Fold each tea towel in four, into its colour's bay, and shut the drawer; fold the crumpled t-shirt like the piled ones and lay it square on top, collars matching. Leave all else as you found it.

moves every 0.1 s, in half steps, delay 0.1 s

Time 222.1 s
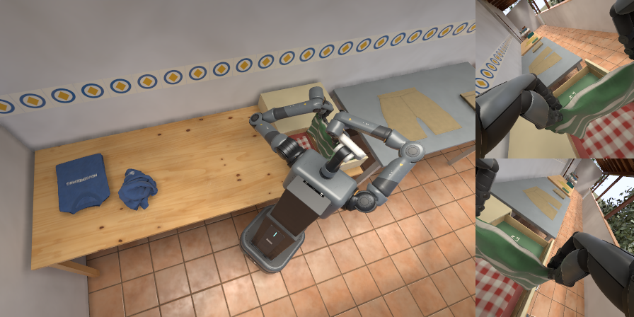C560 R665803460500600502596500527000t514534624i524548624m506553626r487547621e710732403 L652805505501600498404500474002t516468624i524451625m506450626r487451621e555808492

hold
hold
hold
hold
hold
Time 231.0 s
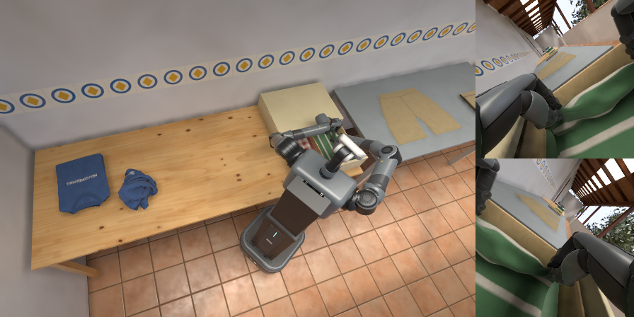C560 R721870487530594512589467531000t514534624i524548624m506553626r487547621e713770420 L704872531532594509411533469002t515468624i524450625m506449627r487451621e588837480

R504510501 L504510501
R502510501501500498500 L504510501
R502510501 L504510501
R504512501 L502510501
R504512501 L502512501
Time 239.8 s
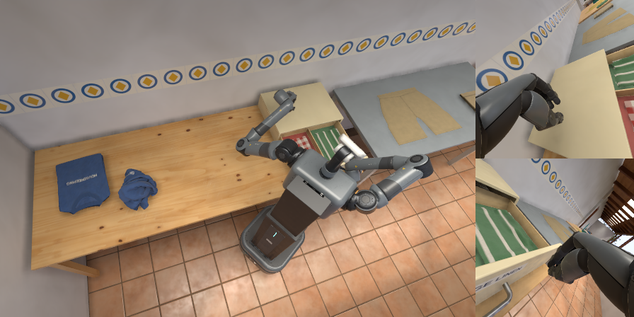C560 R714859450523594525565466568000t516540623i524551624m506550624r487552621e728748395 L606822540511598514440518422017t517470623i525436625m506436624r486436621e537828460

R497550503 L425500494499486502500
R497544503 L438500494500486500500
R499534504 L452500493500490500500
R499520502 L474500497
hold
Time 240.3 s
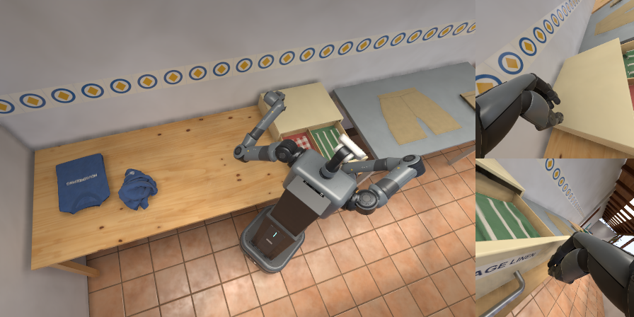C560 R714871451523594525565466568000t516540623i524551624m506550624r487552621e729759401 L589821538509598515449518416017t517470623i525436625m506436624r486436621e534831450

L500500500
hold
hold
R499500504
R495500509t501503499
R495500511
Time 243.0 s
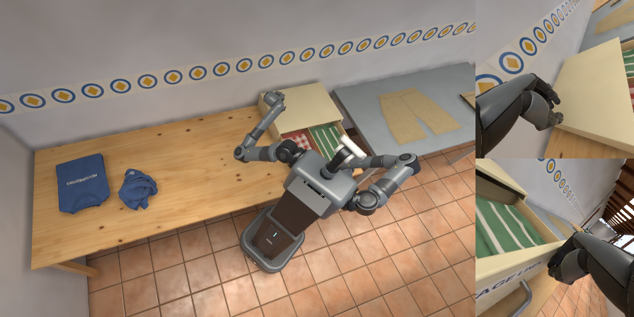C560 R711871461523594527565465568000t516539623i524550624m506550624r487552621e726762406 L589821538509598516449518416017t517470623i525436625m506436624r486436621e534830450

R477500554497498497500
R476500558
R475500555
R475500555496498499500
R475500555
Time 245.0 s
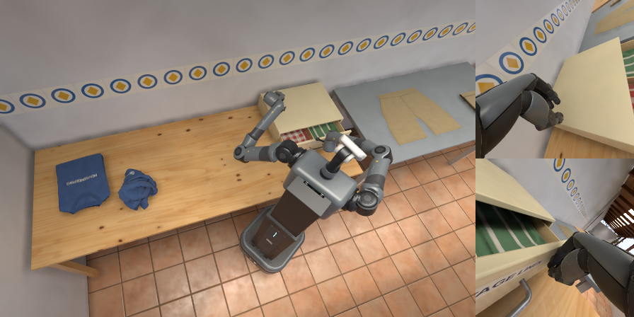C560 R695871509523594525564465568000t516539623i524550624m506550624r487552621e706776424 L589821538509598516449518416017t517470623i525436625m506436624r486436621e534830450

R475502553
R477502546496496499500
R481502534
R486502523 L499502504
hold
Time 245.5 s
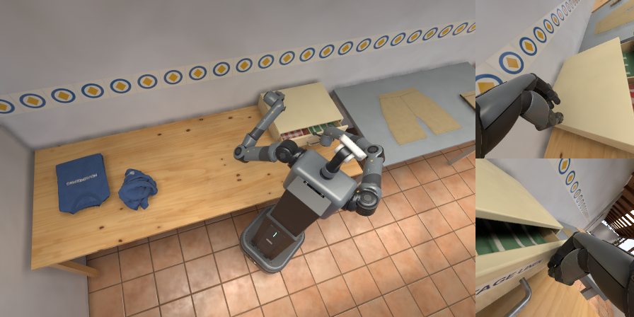C560 R692871518523594525564466569000t516539623i524550624m506550624r487552621e700780428 L589821538509598515449518416017t517470623i525436625m506436624r486436621e534830450

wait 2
R489502510
R488502513
R487502517
R487502517
R487502517
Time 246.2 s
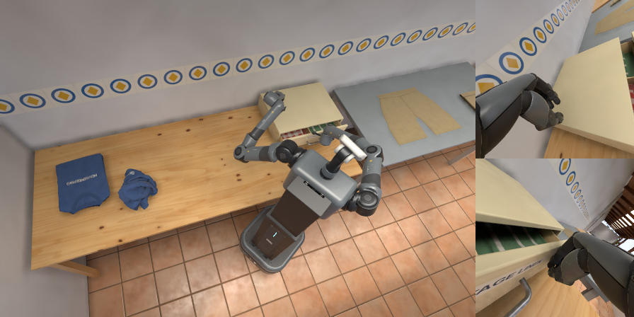C560 R691871520523594525564466569000t516539623i524550624m506550624r487552621e698782428 L589821538509598516449518416017t517470623i525436625m506436624r486436621e534830450

R487502519i500499500
R487502519
R487502519
R485504517
R485504517
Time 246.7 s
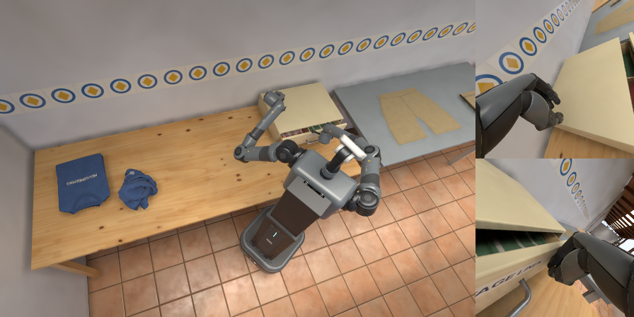C560 R691870523523594525564466569000t516539623i524550624m506550624r487552621e696783429 L589821538509598516449518416017t517470623i525436625m506436624r486436621e534830450

R483502516
R483502518
R483502518e487516503
R485502517e491522502
R485502517e492520500
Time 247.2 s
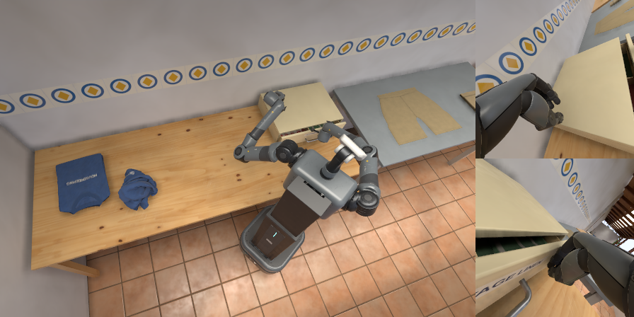C560 R690871526523594525564466569000t516539623i524550624m506550624r487552621e694785429 L589821538509598515449518416017t517470623i525436625m506436624r486436621e534830450

R485502517e489520501
R483502516e487518503
R483502516e487520503
R483502518e485518502
R483502518e483516502
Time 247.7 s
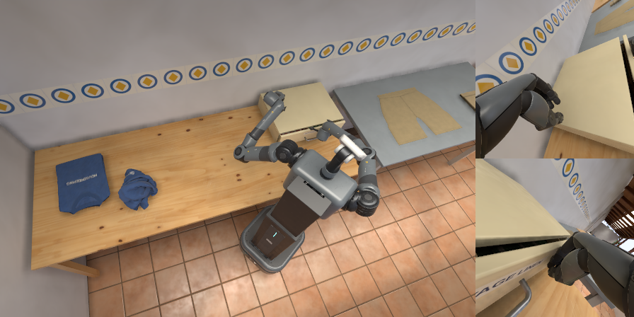C560 R689871528523594525564466569000t516539623i524550624m506550624r487552621e694790429 L589821538509598515449518416017t517470623i525436625m506436624r486436621e534831450

R483502516e482516504
R483502516i500500499e483514502
R483502516e480518505
R483500518e478514505
R499502504500500500500i500502501e500498500
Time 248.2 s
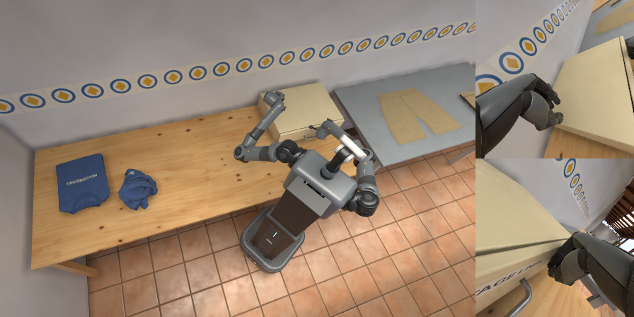C560 R688871531523594525564466569000t516538623i524549624m506550624r487552621e692793429 L589821538509598516449518416017t517470623i525436625m506436624r486436621e534830450

Ri500502501
hold
R495500503
L502500501
R497500503
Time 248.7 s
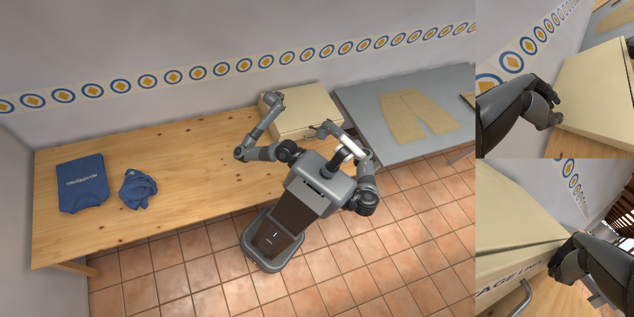C560 R688871531523594526565465568000t516539623i524550624m506550624r487552621e692793429 L589821538509598515449518416017t517470623i525436625m506436624r486436621e534830449

R498500501
R504496485t500498500i500505501m500506501r500505500
R512492464t500487501i501512501m500512501r499514501
R523480446t500480501i502525502m500522501r498518500
R527468437t500481501i502518500m500517500 L503498497
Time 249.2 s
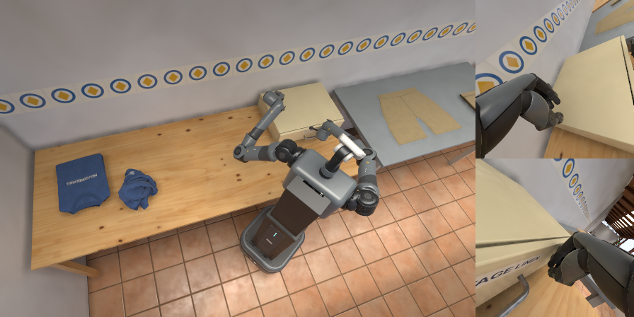C560 R688870527523594525564466569002t516536623i524555625m506555625r487556622e697791428 L589822539509598515449518416017t517470623i525436625m506436624r486436621e534830449

R529452437t500489500i501514499m500514499r499509499
R531438444r499507499
R533428453i500502499m500504500
R534424457498500499500 L498500501
R534424459499500498500
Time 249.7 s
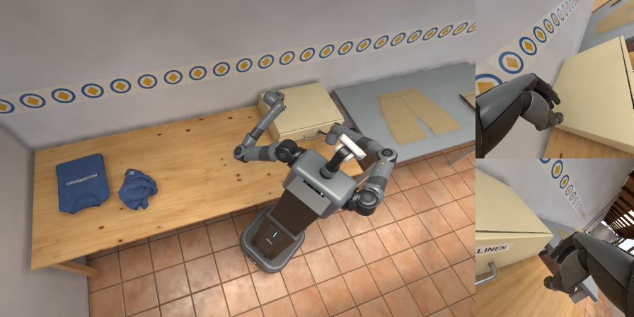C560 R696856512523594526564466568040t516518623i526575625m506575624r485574621e714775420 L589821539509598515449518416017t517470623i525436625m506436624r486436621e534830450

R534426457502500494500e541448455
R534428457504500493500
R533430461506500493500
R529440470505500495500
R521454477503500497500
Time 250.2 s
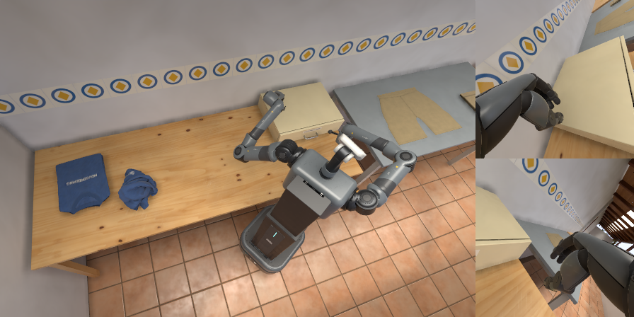C560 R705837501527592528562461568040t516518623i526575624m506575625r485575621e724761407 L589821539509598515449518416017t517470623i525436625m506436624r486436621e534830450

R512474487
L500500500
hold
hold
hold
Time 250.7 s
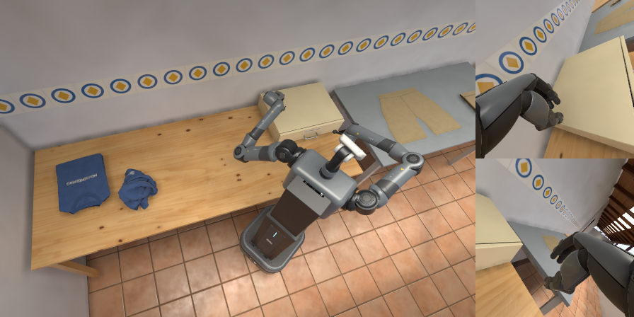C560 R708830498529591530562459567040t516518623i526575624m506575625r485575621e727757403 L589821539509598515449518416017t517470623i525436625m506436624r486436621e534830450

R498502499
R495506497500502506500
R488512493500502515500e503502497
R480518489498502522500e503500495
R471522484498504532500e506500491
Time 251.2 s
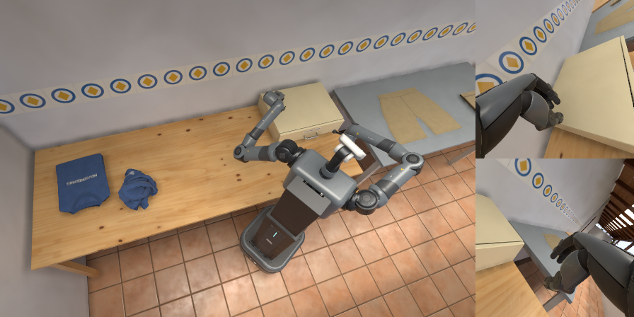C560 R706832497524592530564462566040t516518623i526575624m506575625r485575621e727757403 L589821539509598515449518416017t517470623i525436625m506436624r486436621e534830450

R461524481497508541500e509504490
R454524479497512549500e512504487
R444524477499514558500e512506485
R436516475499518566500e516504479
R430506475497522574500e516506477
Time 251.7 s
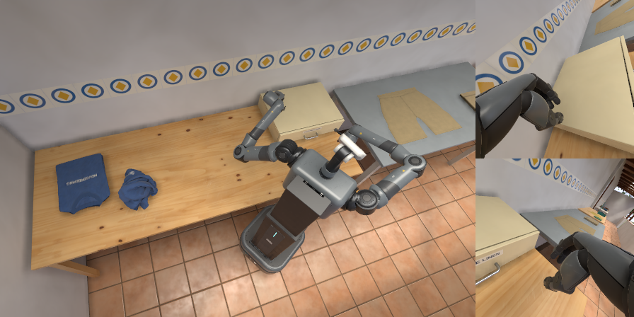C560 R694838492488595528579492561041t516518623i526575624m506575625r485575621e729758400 L589821539509598515449518416017t517470623i525436625m506436624r486436621e534830450

R423492479497528580500e516506477
R422480483498534586500e517508476
R424462490496540592500e517508474
R432442498495548598500e518508470
R446426510494554602500e518510470
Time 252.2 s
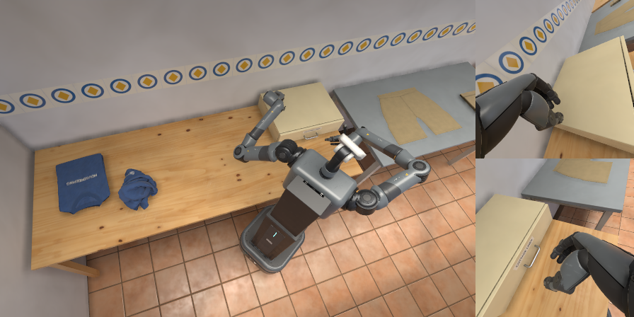C560 R672834488434564539575554538041t516518623i526575624m506575625r485575621e733760394 L589821539509598515449518416017t517470623i525436625m506436624r486436621e534830450

R464412519493558606500e519512466
R490402530492564608500e517514467
R519398538489570611500e518512463
R546398543489572613500e516514465
R577406545489576613500e517512461
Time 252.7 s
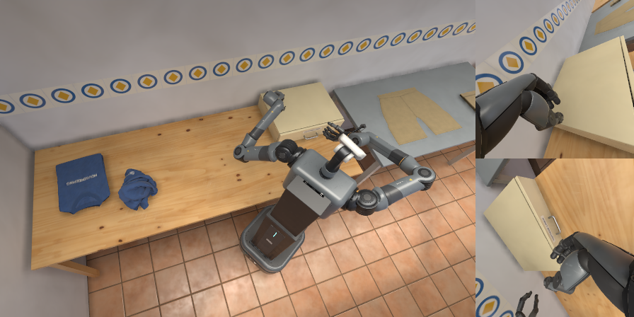C560 R665808496438498578505600507041t516518623i526575624m506575625r485575621e738761386 L589821539509598515449518416017t517470623i525436625m506436624r486436621e534830450

R605418542489578613500
R621426534491580618500
R631428522495580627500e520542458
R638438504498578632500e518556457
R647462485500576631500e517562453
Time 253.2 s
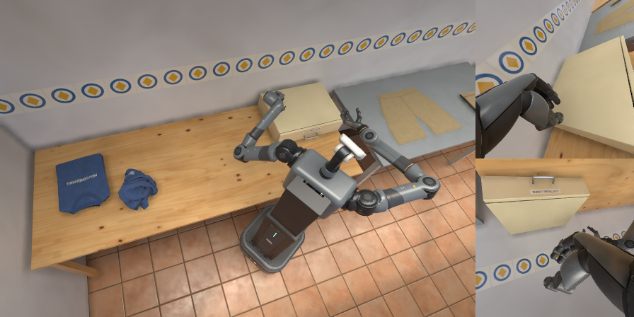C560 R696785506524481595421554530041t516518623i526575624m506575625r485575621e741766376 L589821539509598515449518416017t517470623i525436625m506436624r486436621e534830450

R647490469500574624500e513556452
R641516453498574617500e508548453
R626540440495572611500e506544454
R605556431494568602500e503542457
R587564424492566593500e500534454
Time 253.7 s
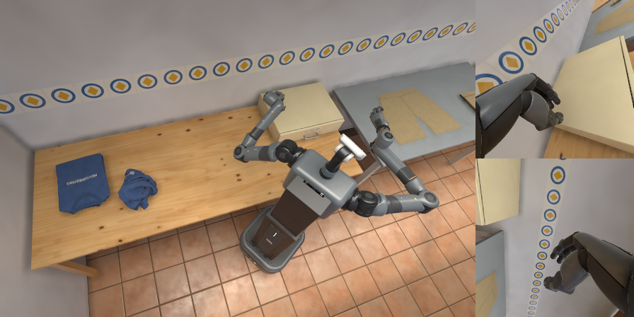C560 R735787495568543559450469581041t516518623i526575624m506575625r485575621e744779363 L589821539509598515449518416017t517470623i525436625m506436624r486436621e534831450

R567568419490562584500e498528460
R549568418488558576500e497524458
R534566418486552567500e495524464
R521558423485548556500e495522465
R510550430485542548500e495514472
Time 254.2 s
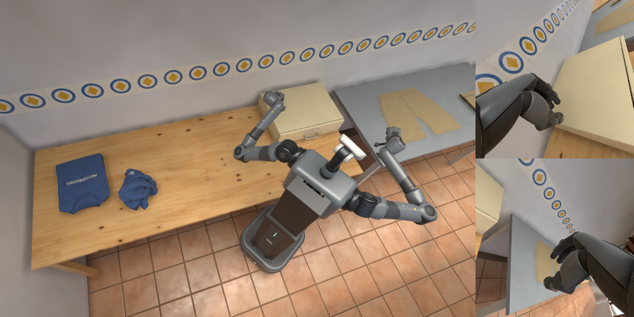C560 R750807472537590522527467590041t516518623i526575624m506575625r485575621e744787351 L589821539509598515449518416017t517470623i525436625m506436624r486436621e534831450

R504542437485536540500e495508478
R500534446487530534500e495508478
R497526456489524526500e496508484
R497518466490518520500
R496512476493514512500
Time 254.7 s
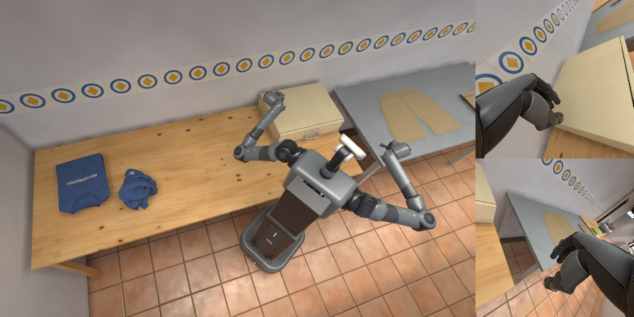C560 R750818455506600504562493578041t516518623i526575624m506575625r485575621e742790345 L589821539509598515449518416017t517470623i525436625m506436624r486436621e534830450

R497506487
R499504496498502501500
hold
hold
L522500494499502502500t500504500i500496500m500496500r500496500
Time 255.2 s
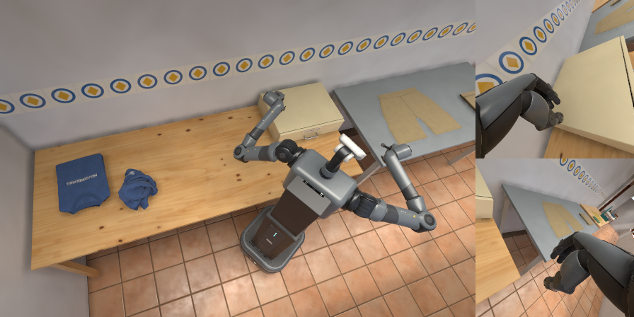C560 R749820452500600500567500574041t516518623i526575624m506575625r485575621e742790344 L589821539509598515449518416017t517470623i525436625m506436624r486436621e534830450

L549498488498504501500t500510500i501491500m500490500r499490500
L574498485497504503500t500511500i501490500m500489500r499490500
L590498481495506503500r499492500
L599498479495506503500
L599498477495506503500
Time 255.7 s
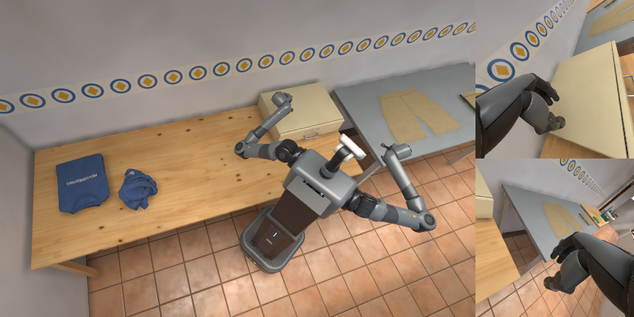C560 R749820452500600500567500574041t516518623i526575624m506575625r485575621e742790344 L603821535507599513446515417037t517480623i526426625m506426624r485426621e535828457

L599498479495506503500i500499500
L597496478495506503500
L597498478495506503500
L599498479496506501500
L599498479496506501500
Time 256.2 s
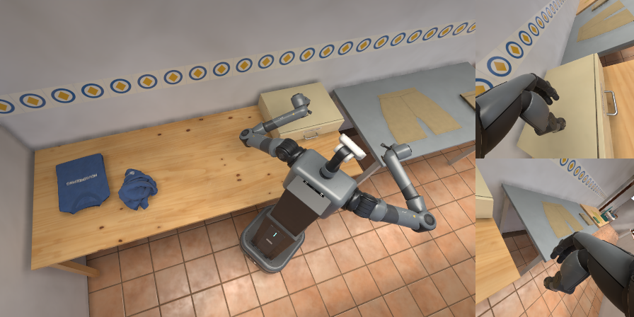C560 R749820452500600500567500574041t516518623i526575624m506575625r485575621e742790344 L630821529504600508441509420040t517481623i526425625m506425624r485425621e543822474

L599496479495508503500
L599496479495508503500
L599498479496506501500
L599498479496506501500
L595498478496506501500
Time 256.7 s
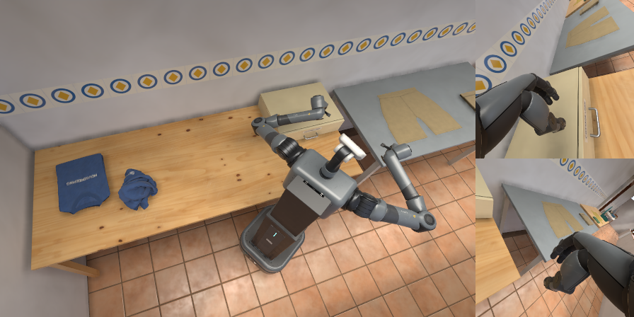C560 R749820452500600500567500574041t516518623i526575624m506575625r485575621e742790344 L656820523501600503436503423040t517481623i526425625m506425624r485425621e561816491

L580498480496506501500
L560498485498504501500
L531498492
L509500498
hold
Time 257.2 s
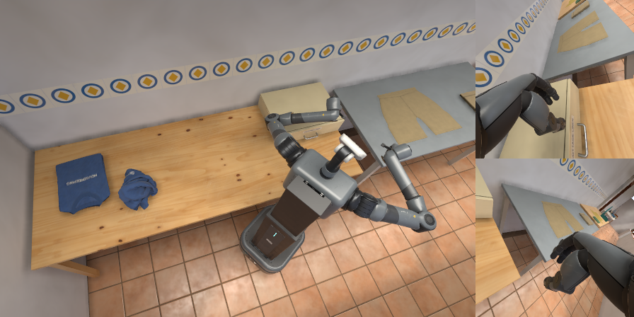C560 R749820452500600500567500574041t516518623i526575624m506575625r485575621e742790344 L675820519499600500433500425040t517481623i526425625m506425624r485425621e578814497

hold
hold
hold
B498500498
B493500495
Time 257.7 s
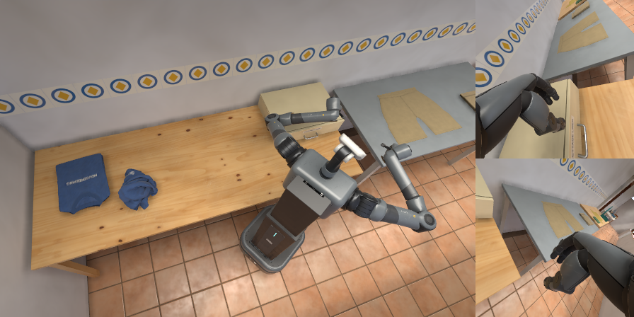C560 R749820452500600500567500574041t516518623i526575624m506575625r485575621e742790344 L675820519500600500433500425040t517481623i526425625m506425624r485425621e578814497

B486500490
B478500486
B470500483
B463500480
R495496495 L497496497 B457500475
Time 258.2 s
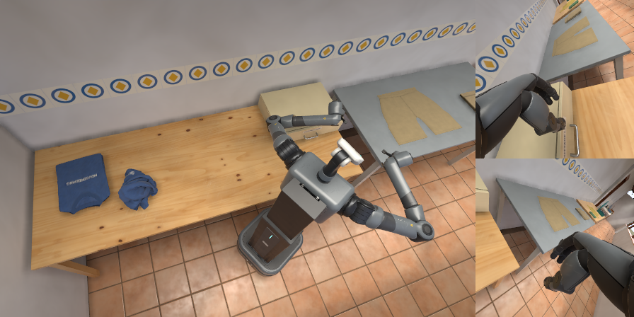C560 R748821437500600500572500570041t516518623i526575624m506575625r485575621e733790329 L678820508500600500429500430040t517481623i526425625m506425624r485425621e579814493

L499498498500502500500 B451500469
R499498498 B446501464
B441501458
B437502454
R497498497 B434502451
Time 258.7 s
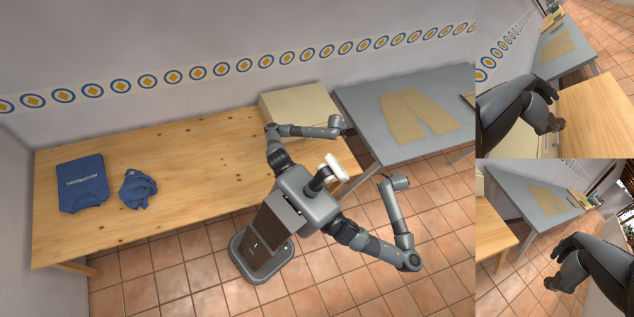C560 R734820400500600500580500560041t516518623i526575624m506575625r485575621e705789295 L675820480500600500419500441040t517481623i526425625m506425624r485425621e575814478

B431502449
B429502447
B428503445
B428503443
B429503445
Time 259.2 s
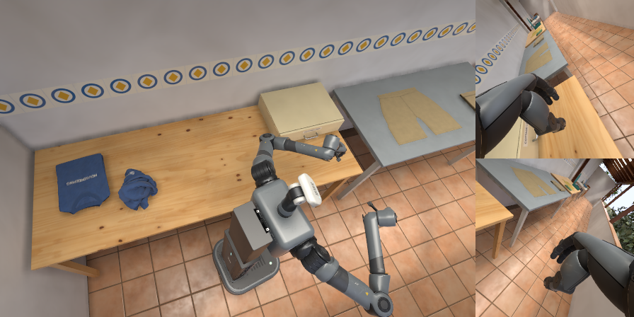C560 R708820351500600500590500543041t516518623i526575624m506575625r485575621e659789254 L665820442500600500410500457040t517481623i526425625m506425624r485425621e567814459

L500500500 B431503447
B433503448
B436503451
B440502454
B445502458
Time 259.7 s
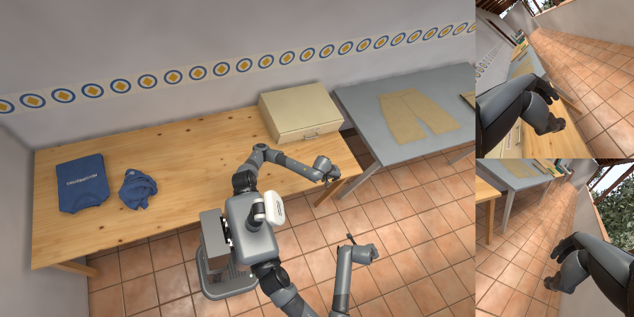C560 R672820308500600500597500524041t516518623i526575624m506575625r485575621e606789223 L648820405500600500403500476040t517481623i526425625m506425624r485425621e556814442

B450502462
L503502505 B455502466
B462501471
B469501477
R503502503 B476501483
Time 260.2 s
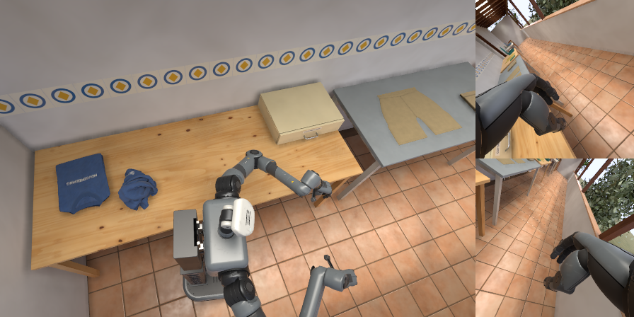C560 R643820283501600500599499510041t516518623i526575624m506575625r485575621e565789207 L633820382500600501401500490040t517481623i526425625m506425624r485425621e547814431

R505502505 L503504503 B484501488
B492500494
L503502503 B498500498
B499500502
B499500508
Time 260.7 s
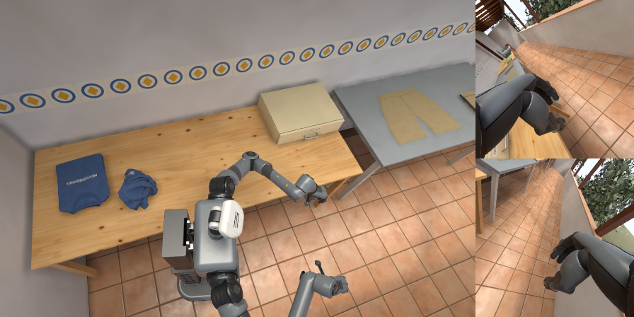C560 R634820278501600500600499507041t516518623i526575624m506575625r485575621e554790205 L627820377500600500400500493040t517481623i526425625m506425624r485425621e543814429

B498500515
B497500521
B495500527
R501500502 L499500504 B495500532
B494500538
